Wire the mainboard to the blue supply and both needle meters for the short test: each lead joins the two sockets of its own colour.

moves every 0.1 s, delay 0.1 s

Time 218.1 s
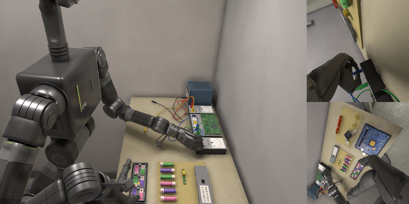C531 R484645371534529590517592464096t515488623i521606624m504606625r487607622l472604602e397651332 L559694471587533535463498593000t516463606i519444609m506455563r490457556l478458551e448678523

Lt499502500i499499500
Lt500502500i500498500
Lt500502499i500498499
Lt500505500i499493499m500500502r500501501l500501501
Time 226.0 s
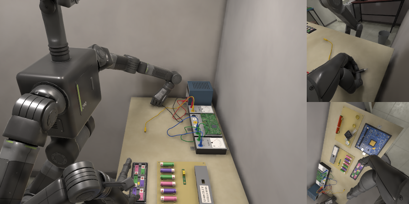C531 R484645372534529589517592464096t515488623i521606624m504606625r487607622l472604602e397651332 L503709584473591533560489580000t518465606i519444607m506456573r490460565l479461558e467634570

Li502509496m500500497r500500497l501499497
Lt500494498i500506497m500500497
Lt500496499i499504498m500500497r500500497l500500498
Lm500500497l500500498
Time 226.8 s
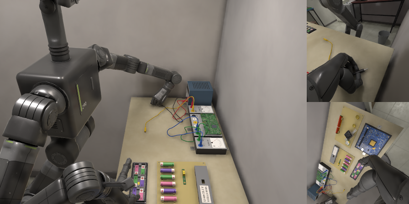C531 R484645372534529589517592464096t515488623i521606624m504606625r487607622l472604602e397651332 L503709584473591533560489580000t518465606i519445608m507456564r490459558l479460552e466634570

L501492499m500499500r500499499l500499499
L503483497499498498500
L507475493498496495500
L512468486498492489500
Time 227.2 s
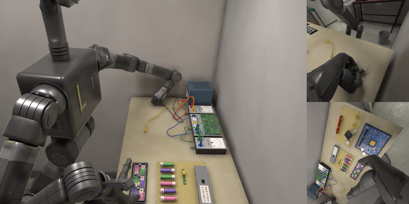C531 R484645372534529589517592464096t515488623i521606624m504606625r487607622l472604602e397651332 L503705584474591532558489580000t518465606i519445608m507456564r490458557l478458551e465632571

L516465479498488483500t500496498r499499500
L519467473500486478500t500495497i501505497m500500499r499499499
L522472468502485475500t500494497i501506497
L525480464504485474500t501493497i502507496
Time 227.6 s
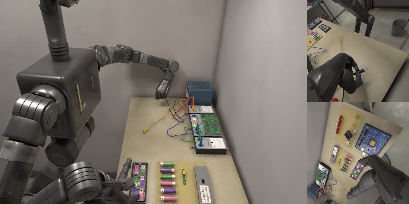C531 R484645372534529590517592464096t515488623i521606624m504606625r487607622l472604602e397651332 L510693575492596529541477588000t518465606i519445608m507455563r490458557l478458551e457622578

L526487462506486475500t501492496i502508495
L528492462505486475500t501491496
L529495464504487476500i501509494
L532495466502488476500t501490495i501510494
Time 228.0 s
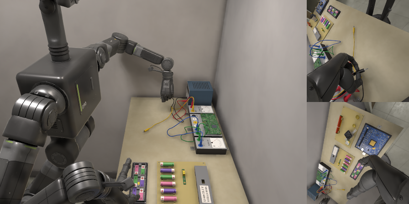C531 R484645372534529589517592464096t515488623i521606624m504606625r487607622l472604602e397651332 L519688563515592536517462591000t518465606i520445608m507455563r490457556l478458551e451608583

L534496467501488477500
L536496469498488476500
L537497471496487476500
L538497474494487475500
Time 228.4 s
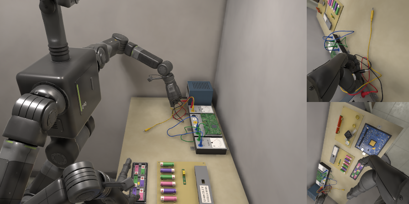C531 R484645372534529589517592464096t515488623i521606624m504606625r487607622l472604602e397651332 L535686549538583541486461591000t518465607i524445608m507455563r490457556l478458551e451609583

L538497476494487474500
L537499478494487473500
L536500479495486473500
L532503481497485473500
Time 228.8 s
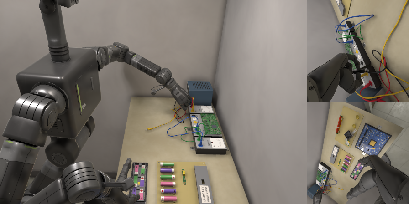C531 R484645372534529589517592464096t515488623i521606624m504606625r487607622l472604602e397651332 L548684541555572543462475589000t518465607i524445608m507455563r490457556l478458551e451621581

L528505485500483474500
L521507491503483476500t503489494r500499499
L515508495505484480500
L508507498505489486500
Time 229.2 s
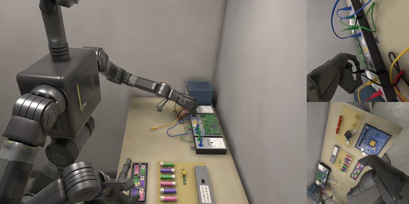C531 R484645372534529589517592464096t515488623i521606624m504606625r487607622l472604602e397651332 L560685535566550556437496577000t518465607i524445608m507455563r490457556l478458551e446650567

L503506499503494493500
L501504500502497497500t503491495i497509494
Lt502494497i496506496m500499499l500500499
Lt502495497i497505497
